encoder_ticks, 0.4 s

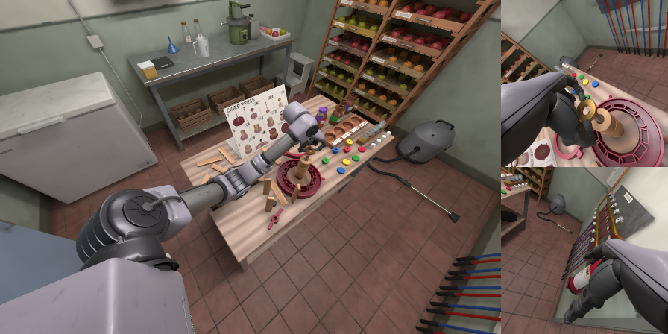R joints 32 93 125 89 -85 35, 423 -451 501, 0 0 -100, 100 0 0, 96, tips 15 -12 123, 26 105 124, 5 106 125, -16 106 122, -40 102 103. L joints 38 23 87 28 -89 -9, 629 404 232, 0 0 -100, -99 16 0, 22, tips 16 -21 108, 23 -71 109, 5 -45 63, -12 -42 56, -28 -39 51. Torso joints 785. Base. Head 65 54. Camera 190 66 789, 24 53 -81, 91 -42 0
2413,3102,3470,3064,1086,2447,96,15,-12,123,26,105,124,5,106,125,-16,106,122,-40,102,103,2482,2307,3040,2372,1032,1951,22,16,-21,108,23,-71,109,5,-45,63,-12,-42,56,-28,-39,51,785,0,0,2048,2793,2664

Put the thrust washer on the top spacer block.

2413,3102,3469,3065,1087,2447,96,15,-12,123,26,105,124,5,106,125,-16,106,122,-40,102,103,2478,2305,3036,2367,1039,1947,7,16,-25,107,23,-67,108,5,-45,63,-12,-42,56,-27,-39,52,785,0,0,2048,2793,2664
